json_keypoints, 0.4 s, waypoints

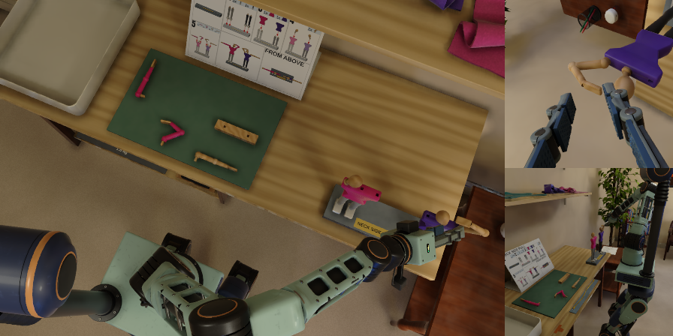R 377 -551 368, 55 -62 -56, -7 63 -77, 39. Base. Camera 59 -198 1481, 25 10 -96, 39 -92 0
{"arm": {"points": [310.7, -476.4, 435.1, 379.0, -569.3, 391.0, 374.9, -532.5, 345.7]}, "base": [0.0, 0.0, 0.000]}

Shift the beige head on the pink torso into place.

{"arm": {"points": [356.4, -420.9, 442.2, 393.3, -531.8, 400.4, 416.6, -490.4, 358.9]}}
